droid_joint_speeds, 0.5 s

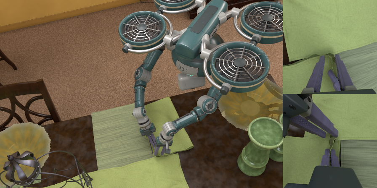R joints 48 15 -58 56 70 -53 -18, 450 -18 37, 23 52 -82, 69 -68 -23, 3. L joints 57 -3 -54 39 42 -65 -104, 482 24 50, 27 -17 -95, 64 -70 31, 28. Torso joints 564. Camera 976 459 1510, -43 -41 -80, -56 82 -12

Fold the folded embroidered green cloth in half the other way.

[0.00, 0.00, 0.00, 0.00, 0.00, 0.00, 0.00, 0.99, 0.01, -0.04, 0.00, -0.08, 0.00, 0.05, -0.03, 1.00, 0.000]
